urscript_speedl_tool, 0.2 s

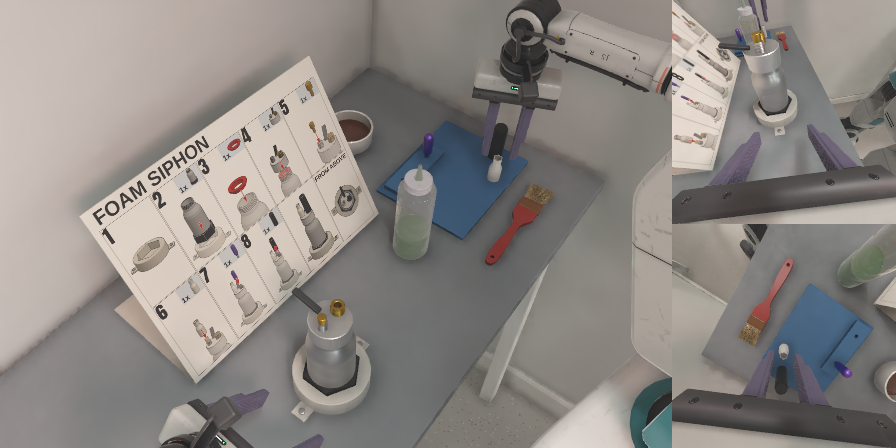R 277 828 835, 0 100 0, -97 0 24, 36. L -72 845 353, 47 69 55, 76 0 -65, 86. Base. Camera 909, -1 78 63, 100 1 0

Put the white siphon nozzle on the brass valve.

speedl(in_tool([0.002, 0.001, 0.086, 0.00, 0.00, 0.00]), a=5) # right
rq_move(184) # right
speedl(in_tool([0.000, 0.000, 0.000, 0.00, 0.00, 0.00]), a=5) # left
rq_move(85) # left
set_base([0.000, 0.000, 0.00])
